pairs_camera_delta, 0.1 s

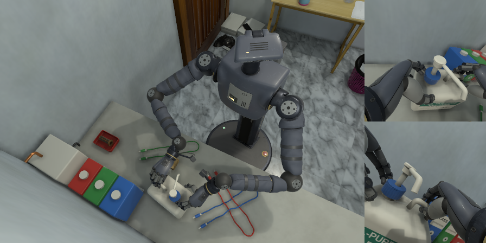R -110 308 1204, -29 87 40, -48 23 -85, 9, tips 15 33 124, 21 58 125, 4 57 125, -13 56 121, -28 56 109. L 3 347 1175, -62 6 78, 42 -81 40, 69, tips 15 -7 124, 23 -94 125, 6 -88 125, -10 -41 67, -21 -39 60. Base. Camera 2147, -11 -48 -87

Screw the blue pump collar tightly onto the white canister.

R: position x=+1 y=-1 z=-2 rotation rx=-0.1 ry=-0.1 rz=+0.0 grip=-9 thumb thumb_x=+1 thumb_y=+29 thumb_z=-13 index index_x=-1 index_y=-12 index_z=-5 middle middle_x=+1 middle_y=-7 middle_z=-3 ring ring_x=+1 ring_y=-5 ring_z=-3 little little_x=+0 little_y=+0 little_z=+0 | L: position x=-18 y=-5 z=+5 rotation rx=+0.2 ry=+0.2 rz=+0.5 grip=-2 thumb thumb_x=+0 thumb_y=+1 thumb_z=+0 index index_x=+0 index_y=+7 index_z=+0 ring ring_x=+0 ring_y=+0 ring_z=+0 little little_x=-1 little_y=+0 little_z=-1 | base forward=+0 left=+0 turn_left=+0.0
